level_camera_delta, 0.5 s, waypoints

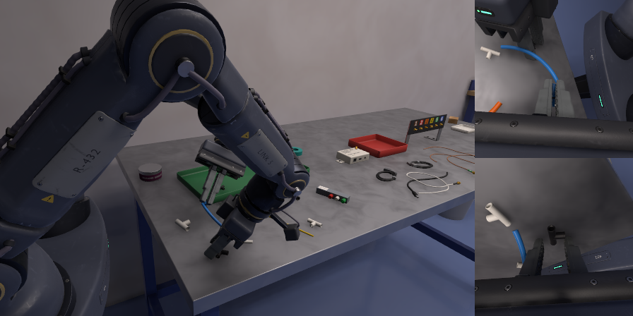R -36 412 521, -55 82 14, -24 0 -97, 28. L -57 350 609, -30 69 -66, -89 -45 -6, 5. Camera 427, 1 38 92, 100 -3 0

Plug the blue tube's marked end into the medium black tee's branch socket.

R500501501500500500472 L500500501500500500495
